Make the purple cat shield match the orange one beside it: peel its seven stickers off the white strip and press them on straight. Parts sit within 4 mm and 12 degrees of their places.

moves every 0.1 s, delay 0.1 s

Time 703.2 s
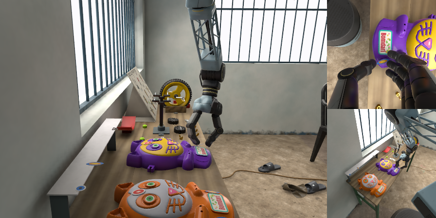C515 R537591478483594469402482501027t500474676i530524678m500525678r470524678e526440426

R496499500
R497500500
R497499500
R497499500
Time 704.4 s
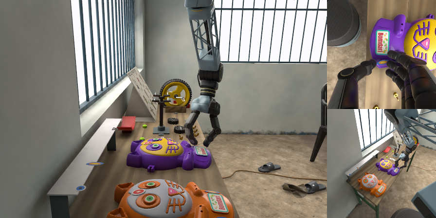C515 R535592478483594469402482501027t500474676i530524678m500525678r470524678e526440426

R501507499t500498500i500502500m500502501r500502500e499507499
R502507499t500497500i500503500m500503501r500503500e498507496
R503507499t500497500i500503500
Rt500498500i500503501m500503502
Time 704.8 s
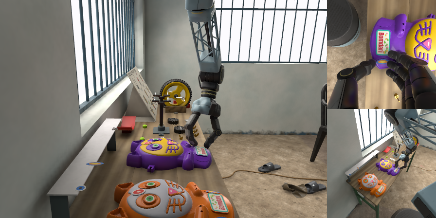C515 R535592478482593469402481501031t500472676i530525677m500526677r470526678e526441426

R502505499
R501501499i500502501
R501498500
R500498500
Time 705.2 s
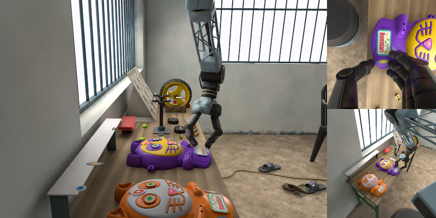C515 R536592478482593469402481502034t500471676i530528678m500527678r470527678e526441426

Ri500499500
R500500500500500499500m500499500
R501500500m500499499
hold
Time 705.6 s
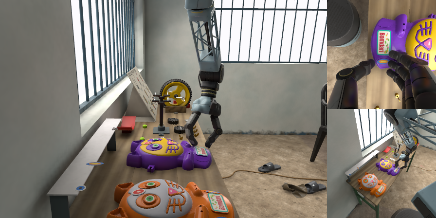C515 R536592478483594469402483501035t500471676i530527678m500528679r470527678e526441426

R503498500m500498499
R505497500
R510499500
R514503499
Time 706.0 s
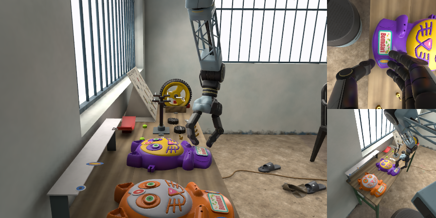C515 R537591478483594469402483501033t500471676i530527678m500527678r470527678e526440426

R511505499m500501500
R504506499
R501506498
R500506498
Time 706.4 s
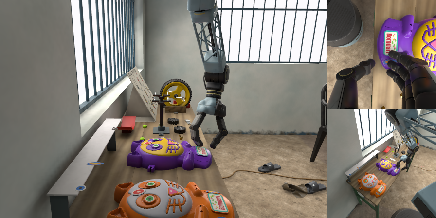C515 R541593477483594469402482501033t500470676i530527678m500527678r470527678e526441427

Rm500500501
R500506499m500500501
hold
hold
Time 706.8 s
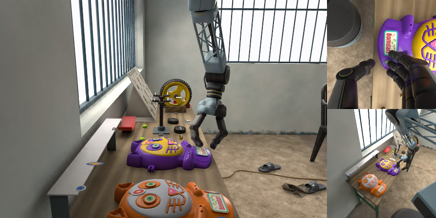C515 R541593477482593469402481502033t500470676i530527678m500527677r470527678e527442428

R501496498501500502500t500504500i500497500m500498501r500497500
R501484498501501506500t500505500i500496500m500497501r500495500
R499469497502502511500t500505500i500495500m500495500e506470504
R496460493502502514500t500505500i500496500m500495500r500495500e508464504
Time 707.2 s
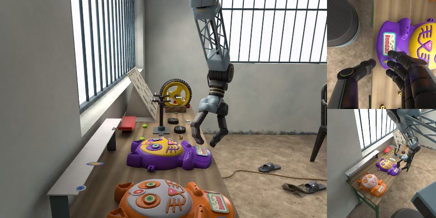C515 R541589477476592470403475502028t500474676i530524678m500525678r470524678e528438429

R486467480502501516500t500505500i500496500m500495500r500495500e506466498
R476478467502501517500t500505500i500495500m500495500r500495500e503474492
R470486458502502517500t500505500m500495500r500495500e500483487
R469490456502502516500t500505500i500496500m500495500r500495500e498489485
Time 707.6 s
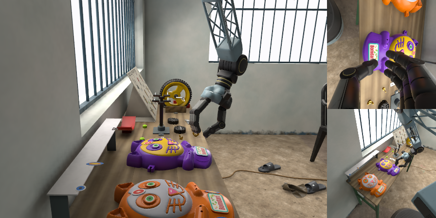C515 R533576467454585474412453503017t500479676i530519678m500519678r470518678e530425428

R468491456501501516500t500505500i500495500m500495500r500495500e496494483
R468492456501501516500t500505500m500495500r500496500e495498483
R468492456501502516500t500501500i500500501m500499500r500499500e494501481
R468492456502502516500t500505498i500498499m500497499r500497499
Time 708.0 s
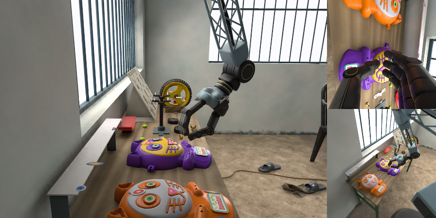C515 R519572448436573477424435503006t500484676i530514678m500513678r470513678e528421420

R468493456502501516500t500501500i500499500m500499500r500499500
R468492456501501516500t500502499i500498499m500498499e493508480
R468492456501502516500t500505498i500497499m500497499r500498499
R467493455502502516500t500508497i500496498m500496498r500496498
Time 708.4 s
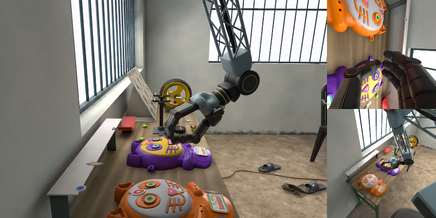C515 R505568430421558480441420503002t500486675i530513678m500512678r470512678e526423412

R468493456502501516500t500499501i500499501m500501501r500501500
R468493456501501516500r500502501e493517477
R467493456501502517500e493520477
R467493455502502517500e493520475
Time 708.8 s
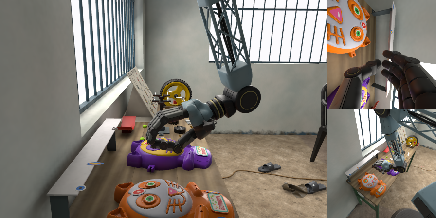C515 R491565411410539484460408501001t500488675i530512678m500512678r470512678e523427402

R469493459502501515500
R472494462501501514500
R477496469501501512500
R482496475501501509500
